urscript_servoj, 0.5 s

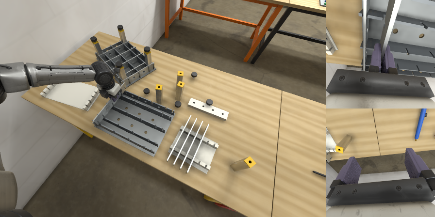R joints -32 127 15 101 119 -64 20, 480 -450 310, 0 0 -100, 0 -100 0, 94. L joints 94 61 -121 95 89 -62 30, 501 417 104, 0 0 -100, -6 -100 0, 5. Torso joints 373. Base. Head 23 60. Camera 221 26 705, 46 19 -87, 39 -92 0
servoj([-0.5625, 2.2232, 0.2576, 1.7712, 2.0752, -1.1157, 0.3510]) # right
rq_move(0) # right
servoj([1.6433, 1.0699, -2.1183, 1.6640, 1.5577, -1.0865, 0.5320]) # left
rq_move(242) # left
set_torso([0.373])
set_base([0.000, 0.000, 0.0000])
set_head([0.4012, 1.0511])

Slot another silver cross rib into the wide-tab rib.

servoj([-0.5634, 2.2238, 0.2584, 1.7701, 2.0758, -1.1155, 0.3505]) # right
servoj([1.5999, 1.0525, -2.1167, 1.6357, 1.5475, -1.0517, 0.5379]) # left
rq_move(255) # left
set_base([0.000, 0.000, -0.0001])
